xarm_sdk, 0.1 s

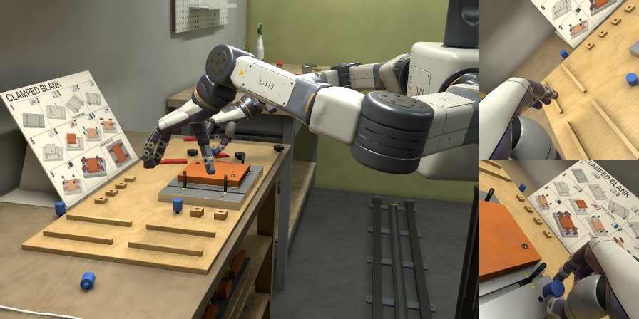R 601 -270 74, 32 15 -94, 85 38 35, 7, tips 15 31 124, 16 62 125, 6 45 63, -10 43 56, -22 41 51. L 622 207 177, 1 0 -100, -94 34 -1, 96, tips 15 13 123, 21 -106 124, 4 -107 125, -13 -107 122, -28 -105 102. Base. Camera 493 1222 494, 2 -96 -29, -100 -3 3
right.set_servo_cartesian([601.2, -270.2, 74.4, 159.3, -0.3, 114.2])
right.set_gripper_position(66)
right.move_thumb(15.5, 31.0, 123.6)
right.move_index(15.7, 61.9, 124.7)
right.move_middle(6.4, 44.9, 63.0)
right.move_ring(-10.0, 43.2, 55.9)
right.move_little(-21.8, 41.4, 51.2)
left.set_servo_cartesian([622.4, 206.5, 176.5, -179.6, 0.1, -110.0])
left.set_gripper_position(850)
left.move_thumb(14.7, 12.7, 122.8)
left.move_index(20.8, -106.2, 124.0)
left.move_middle(3.9, -106.7, 125.2)
left.move_ring(-12.7, -106.8, 121.6)
left.move_little(-28.0, -104.7, 102.0)
base.move(0.0, 0.0, 0.0)

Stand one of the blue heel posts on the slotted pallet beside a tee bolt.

right.set_servo_cartesian([601.5, -270.1, 68.6, 160.2, -0.5, 114.2])
right.set_gripper_position(0)
right.move_thumb(17.3, 48.6, 117.9)
right.move_index(18.4, 44.9, 118.4)
right.move_middle(6.4, 45.0, 62.9)
right.move_ring(-10.1, 43.5, 55.7)
right.move_little(-21.1, 40.6, 52.0)
left.set_servo_cartesian([622.3, 206.4, 176.7, -179.6, 0.1, -110.0])
left.move_thumb(14.7, 12.7, 123.1)
left.move_index(20.8, -106.4, 124.2)
left.move_middle(3.9, -106.1, 124.9)
left.move_ring(-12.6, -107.3, 121.6)
left.move_little(-27.8, -104.1, 101.9)
